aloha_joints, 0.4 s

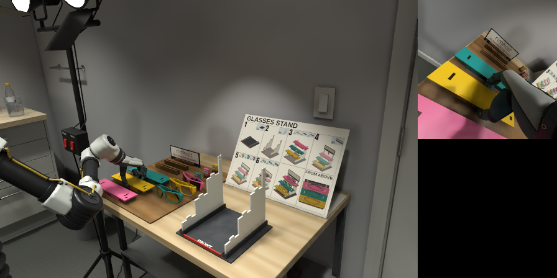R joints 5 44 104 11 -80 59, 451 -511 29, 4 -4 -100, 65 -76 5, 53, tips 15 11 124, 23 79 125, 7 79 125, -10 40 61, -21 40 55. Torso joints 314. Base. Camera -747 -701 582, 94 -10 -31, -12 -99 -5
[0.084, 0.769, 1.821, 0.193, -1.401, 1.028, 0.55, 0.015, 0.011, 0.124, 0.023, 0.079, 0.125, 0.007, 0.079, 0.125, -0.010, 0.040, 0.061, -0.021, 0.040, 0.055, 0.314, 0.000, 0.000, 0.000]

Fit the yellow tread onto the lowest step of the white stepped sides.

[0.094, 0.794, 1.843, 0.217, -1.429, 1.034, 0.40, 0.016, 0.026, 0.122, 0.023, 0.072, 0.124, 0.006, 0.071, 0.123, -0.010, 0.040, 0.058, -0.021, 0.041, 0.052, 0.314, 0.000, 0.000, 0.000]
